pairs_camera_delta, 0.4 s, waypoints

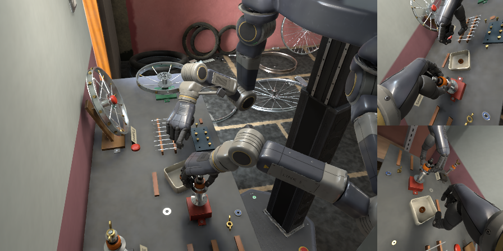R -17 62 955, -6 86 51, -33 46 -82, 19, tips 16 23 106, 17 71 107, 6 43 74, -10 40 66, -21 39 59. L 35 157 830, -1 75 67, 87 34 -37, 26, tips 15 -28 124, 21 -68 125, 4 -69 125, -12 -63 122, -27 -65 109. Base. Camera 1617, 0 -77 -64

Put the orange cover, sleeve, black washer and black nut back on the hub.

R: position x=+0 y=+0 z=+0 rotation rx=-0.1 ry=+0.3 rz=-0.3 grip=+1 thumb thumb_x=+0 thumb_y=+1 thumb_z=+0 index index_x=+0 index_y=+1 index_z=+0 middle middle_x=+0 middle_y=+0 middle_z=+0 ring ring_x=+0 ring_y=+0 ring_z=+0 little little_x=+0 little_y=+0 little_z=+0 | L: position x=+0 y=+0 z=+0 grip=+2 thumb thumb_x=+0 thumb_y=+2 thumb_z=+0 index index_x=+0 index_y=-1 index_z=+0 middle middle_x=+0 middle_y=-1 middle_z=+0 ring ring_x=+0 ring_y=-2 ring_z=+0 little little_x=+0 little_y=-2 little_z=+0 | base forward=+0 left=+0 turn_left=+0.0
